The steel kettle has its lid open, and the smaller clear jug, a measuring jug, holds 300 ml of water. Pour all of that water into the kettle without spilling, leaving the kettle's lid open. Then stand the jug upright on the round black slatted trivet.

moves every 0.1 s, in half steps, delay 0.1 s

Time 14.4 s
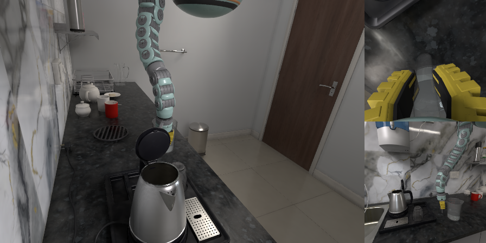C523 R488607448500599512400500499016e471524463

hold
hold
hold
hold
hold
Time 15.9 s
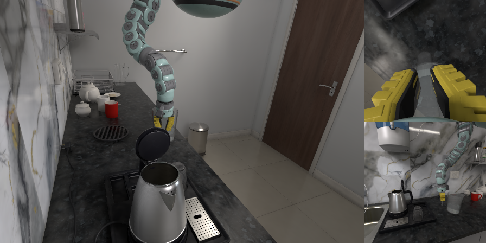C523 R488590448500599511400500499012e459518464

hold
hold
R500492487504500500500
R500486470507500501500
R500480453509500500500
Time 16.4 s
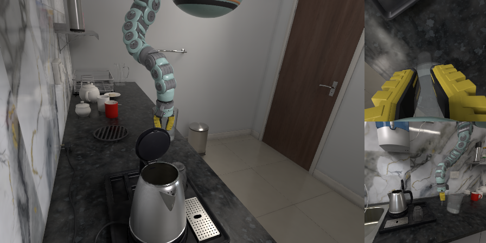C523 R488589445500599513400500499012e460517462

R501476445509498500500
R496470432510496502500
R494466424512494501500
R492456410511488499500
R487448405509480500500
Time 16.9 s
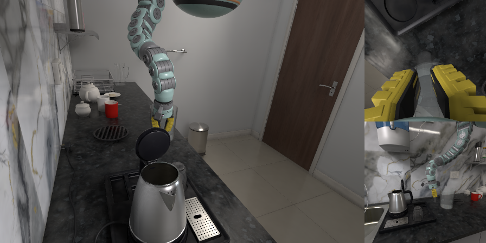C523 R487581428500598521400501495012e467512447

R488444412507472501500
R490446420502464499500
R497450434498462501500
R501456445495462503500
R510462459494462501500
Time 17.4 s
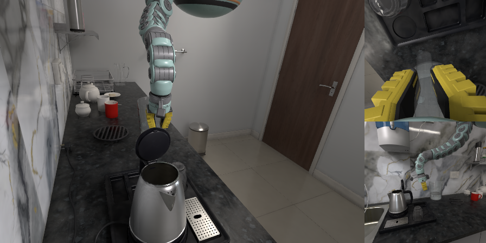C523 R485568408493598519407500463013e477501435

R512464462491462500500
R518466466490462498500
R525466467490464498500
R530468471489466497500
R535466473487466496500
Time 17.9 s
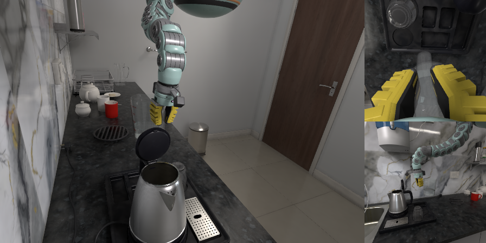C523 R491560400490599506422496437013e480498433

R537466476487466496500
R545462479488466495500
R551460480487468493500
R556458482486466491500
R561454484488466490500
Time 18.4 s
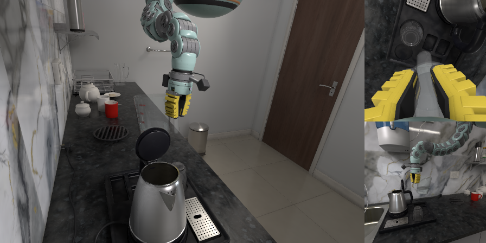C523 R502551395497599490444490418013e481496434

R564450485488466490500
R570444482487468489500
R570442482487468489500
R570432475486468487500
R567426468488468486500
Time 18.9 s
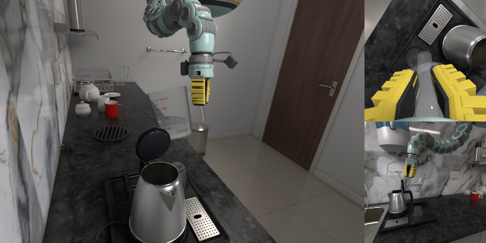C523 R519537390512597479469484406013e487490433

R557420453487468484500
R547418442487470484500
R535418428487476484500
R526420419489482483500
R518426414487488484500
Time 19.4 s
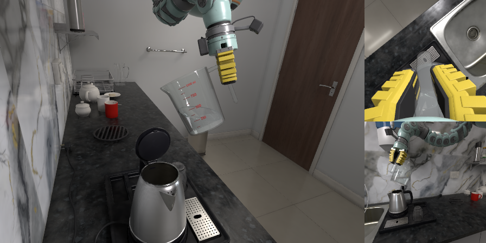C523 R531517375533591476488478403013e495477424

R518430417488494486500
R520438429489496488500
R517442437489498488500
R509454452489498488500
R506462468492496488500
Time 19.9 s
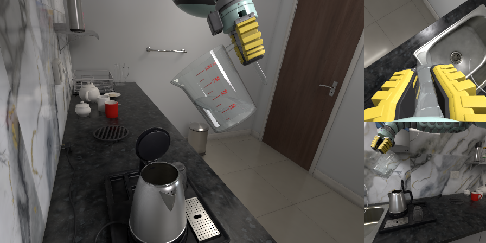C523 R535503358547583470489472405013e499459413

R502476483494496489500
R502482490496496493500
hold
R500492496497500499500
R500496500496500502500
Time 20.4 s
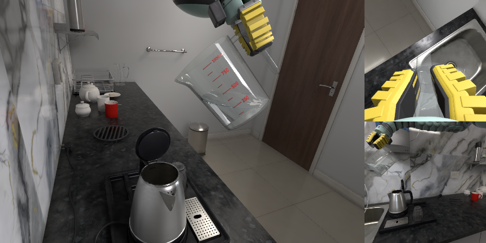C523 R535500355552579469490470405013e497458411

hold
R500498500
hold
hold
hold
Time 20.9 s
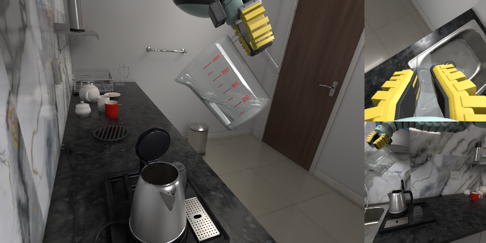C523 R535500355552579468490469405013e497459412

R499496498
hold
hold
hold
R499498498
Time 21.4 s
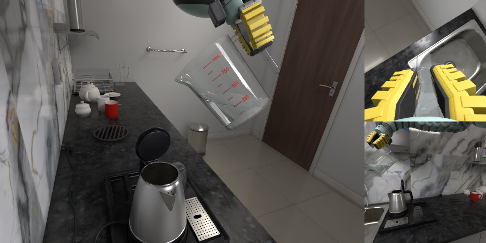C523 R535499355552579468490469405013e497458412

R499502498
R500512500e500518500
R500524500e500530500
R500538500e500538500
R500542500e501540502
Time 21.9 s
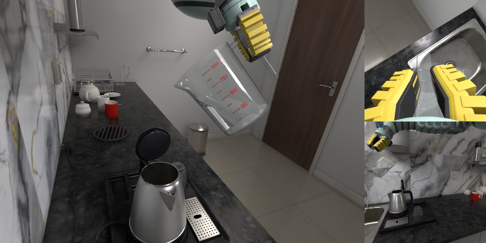C523 R535506355552579469490469405013e497463411

R500538500e501540502
R499536498e501538502
R499536498e503538501
R500540500e501542502
R500532500e501538502
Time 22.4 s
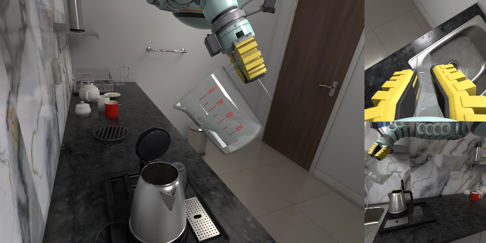C523 R535516355552579468490469405013e497474411

R499532498e500536500
R499532498e501536502
R500538500e503540501
R499540498e500542500
R499536498e500538500
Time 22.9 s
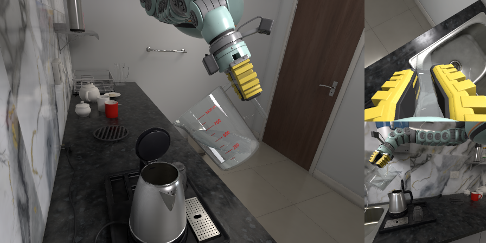C523 R535526355552579468490469405013e497484411

R500534500e501538502
R499530498e501534502
R500532500e501536502
R499530498e501536502
R497538499e501540502
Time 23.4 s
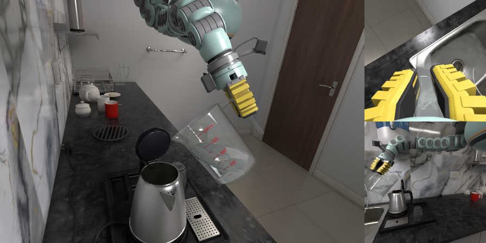C523 R535534355552579468490469406013e497493411

R500542500e501544502
R500538500e501540502
R500526500e503534501
R499514498e501522502
Re504510500
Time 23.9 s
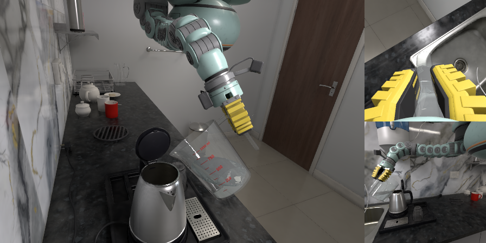C523 R535543355552579468490469406013e497502411

hold
hold
hold
hold
hold
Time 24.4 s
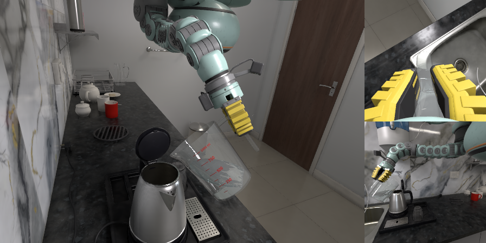C523 R535543355552579468490469405013e497502411

hold
hold
hold
hold
hold
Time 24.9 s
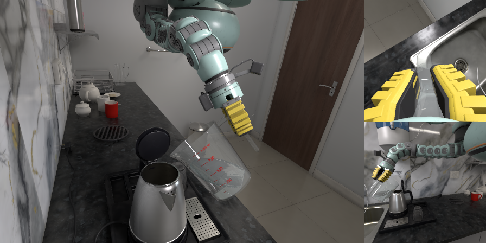C523 R535543355552579468490469405013e497502411

hold
R492496497496500497500
R486494494496500493500
R480496492494500489500
R482494491496500488500
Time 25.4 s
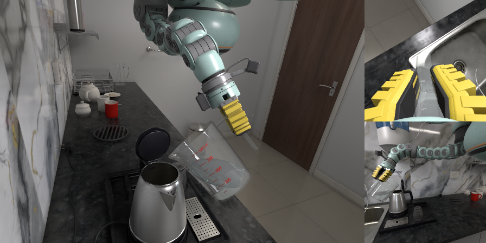C523 R532543354557575466488467406013e494506412

R485492492494500489500
R486492491494500489500
R485496492494500489500
R486496494494500489500
R486492494494500489500
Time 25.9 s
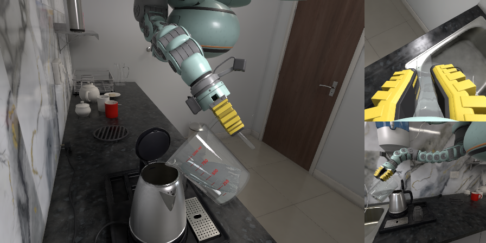C523 R529542352563568464485464408013e487511412

R487492496495500491500
R487492497496500493500
R492494502496500493500
R495496503496500493500
R494494501497500495500
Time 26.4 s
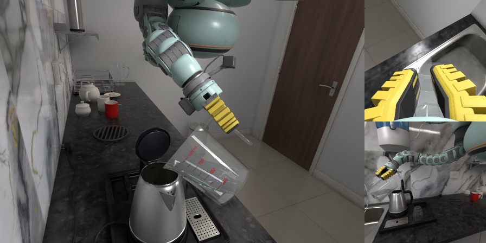C523 R526541353568562462483463409013e482515412

R493490499497500495500
R494492501497500495500
R495496503496500493500
R496496502497500495500
R494496501497500495500
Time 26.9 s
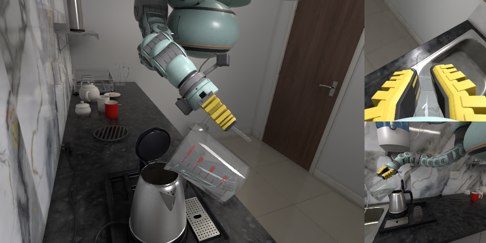C523 R525540353572558461481462409013e479518413

R496492500495500496500
R494494501495500496500
R496492502497500495500
R496494500497500495500
R496496500497500495500
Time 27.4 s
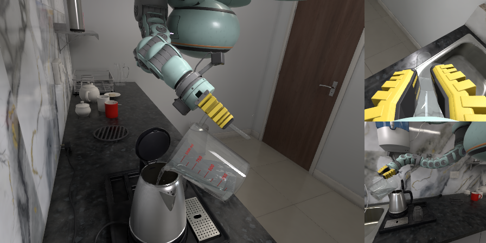C523 R524539353574553459479461410013e476520414

R495496503497500495500
R495496503497500495500
R496496502497498495500
R496494500497498495500
R494494501495500496500
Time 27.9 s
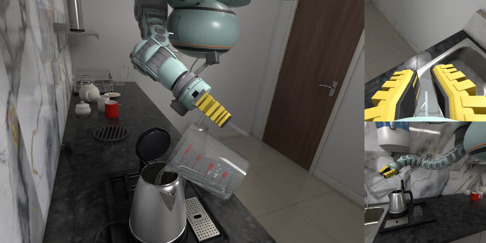C523 R523538354577549459478460411013e474522415

R494494501496500493500
R494496501496500493500
R496492500496500493500
R494494501497500495500
R494492501496500493500
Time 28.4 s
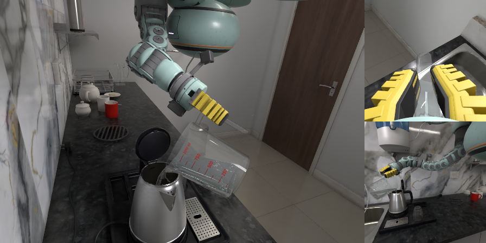C523 R522537354580543458476460412013e471525416

R494494501496500493500
R496496502496500493500
R495496503496500493500
R495494503496500493500
R495494503496498493500
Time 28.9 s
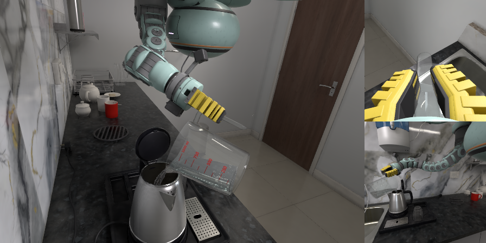C523 R520536355582537457473459413013e469527417

R494494501496498493500
R491494500496498493500
R492494502496500493500
R492494502495500491500
R496496505495498491500
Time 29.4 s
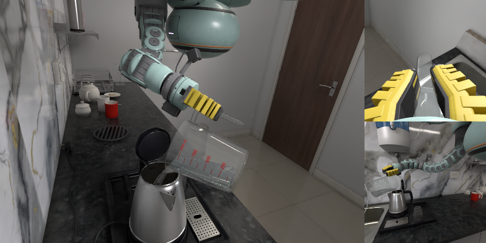C523 R518535356585529457471458414012e467529418

R495496503495498491500
R492494502495498491500
R492496502495498491500
R493496504497498490500
R494496505497498490500
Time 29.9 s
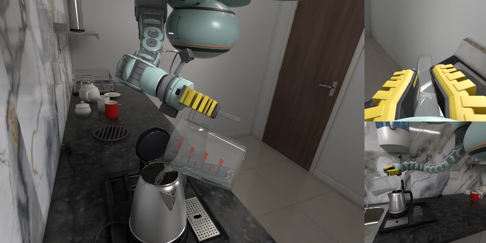C523 R517534356588522458469458415012e465532419

R491494505495500491500
R492496502495500491500
R492496502494498489500
R492496502494498489500
R491496505495498491500
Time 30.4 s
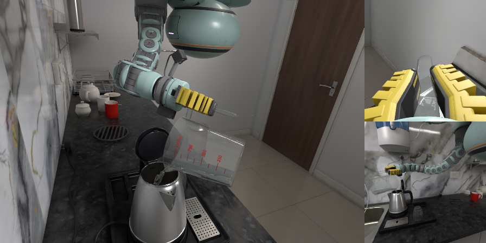C523 R515533357590513458466457416012e463535420

R491496505497500490500
R490494503497500490500
R493494504495498491500
R493494504494498489500
R491496505494498489500
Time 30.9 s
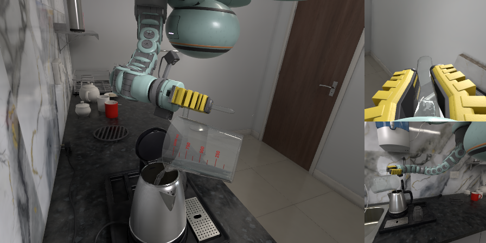C523 R512532358591503459464458417012e461537421

R488496504495500491500
R490494503495500491500
R490496503495500491500
R490496503495500491500
R490496503495500491500
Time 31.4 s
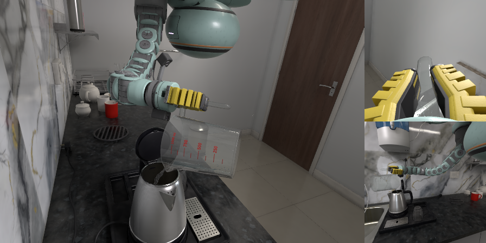C523 R510532359591495459461458418012e459539422

R490498503495498491500
R493498504496498493500
R493498504497500495500
R495496503497500495500
hold
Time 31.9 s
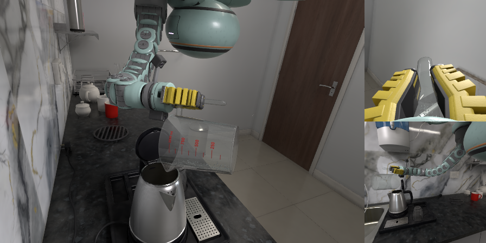C523 R508531360591488460459458419012e458540423

R498498501498500496500
hold
R498500501
hold
hold
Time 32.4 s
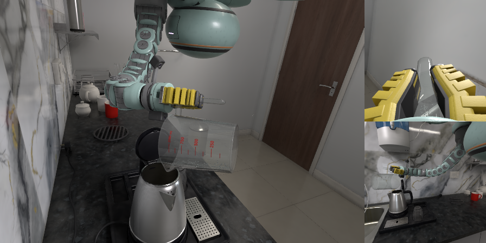C523 R508531360591487460458458419012e458541423

hold
hold
hold
hold
hold
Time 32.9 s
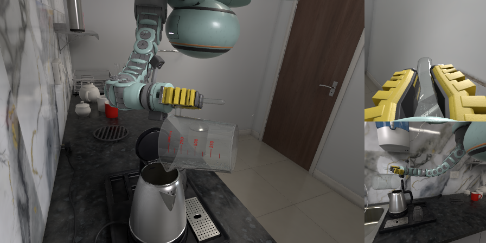C523 R508531360591487460458458419012e458541423

hold
R504500500502498504500
R512502501503496510500
R519502502504494516500
R523502501505492518500
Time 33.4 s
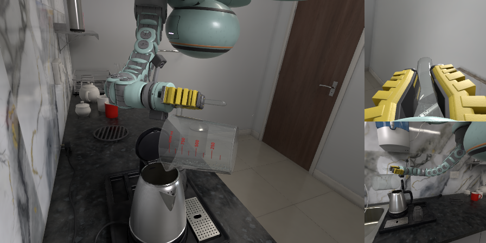C523 R509532361592494462463457418012e459539422

R527500500507490521500
R529500496508488525500
R533498494509488527500
R535498493509488527500
R537496494507488526500
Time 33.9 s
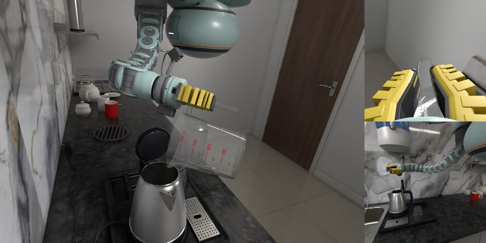C523 R517531360594516471480458412012e463529415

R538498496506488529500
R540498499506488529500
R543500505507488530500
R549502513505488531500
R550510522504488534500
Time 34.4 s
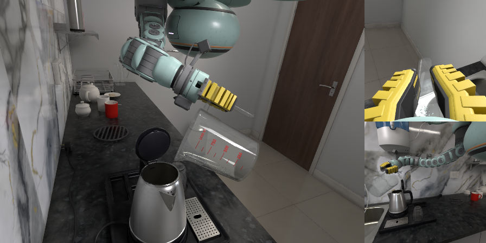C523 R528531360590541483500461408012e473516409

R555518537502488535500
R557524549501490536500e565490521
R559534566499492537500e564508537
R550538580500494534500e548522549
R524542585500502527500e515540551
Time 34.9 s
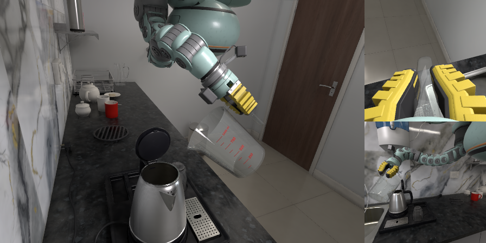C523 R542538374574567489518465408011e488516416

R499542584500508518500e476544558
R471538578500512513500
R452532572500514509500
R431528563504518507500
R414528556505520506500
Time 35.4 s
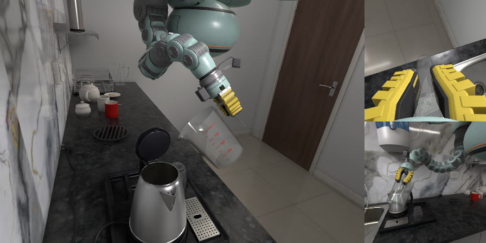C523 R535547393563576480512466407012e474525428

R403528548506522508500
R393530542507524510500e409516542
R391532534508524512500e417516545
R392534527510526511500e425512546
R394542521513528511500e433514548
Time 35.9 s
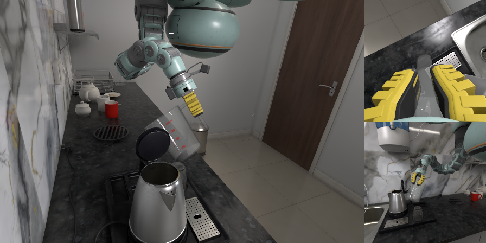C523 R509556404550582472495471404012e451528440

R399552518514532513500e449522549
R409558511514534513500e462526544
R417562505513538511500e471520540
R423558499511538512500e480522535
R428550497511538512500e488518524
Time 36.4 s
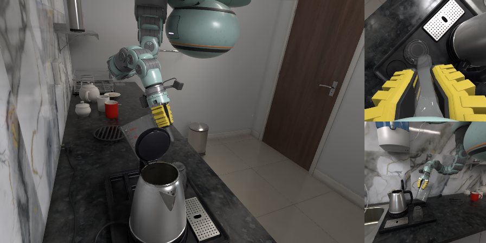C523 R486570406532589469468479407012e442533451

R434548498511538512500e492520520
R435542500509538513500e494516519
R437538505510536511500e496518518
R440534511512536510500e495514516
R444534518512538510500
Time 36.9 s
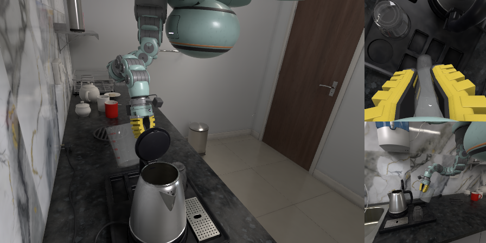C523 R470581407514594470441484421012e440538456

R444532522514538509500
R442530528514536506500
R441524530514536506500
R442522537514536506500
R442520539516538505500
